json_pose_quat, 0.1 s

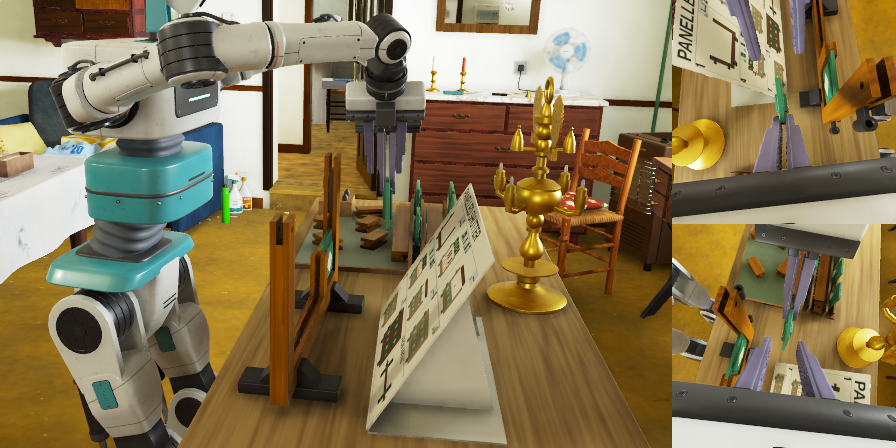R 533 -68 282, -5 50 -86, 98 18 4, 38. L 527 18 219, 11 -46 -88, -99 -17 -4, 7. Base. Camera 725 -1309 546, -21 93 -29, 97 23 3
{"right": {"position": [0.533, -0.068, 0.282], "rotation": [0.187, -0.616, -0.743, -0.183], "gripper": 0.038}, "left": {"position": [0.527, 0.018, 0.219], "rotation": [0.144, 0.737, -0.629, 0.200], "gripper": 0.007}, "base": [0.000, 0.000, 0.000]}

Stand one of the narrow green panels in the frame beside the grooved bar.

{"right": {"position": [0.532, -0.069, 0.282], "rotation": [0.185, -0.616, -0.743, -0.183]}, "left": {"position": [0.525, 0.009, 0.222], "rotation": [0.146, 0.736, -0.628, 0.204], "gripper": 0.000}}
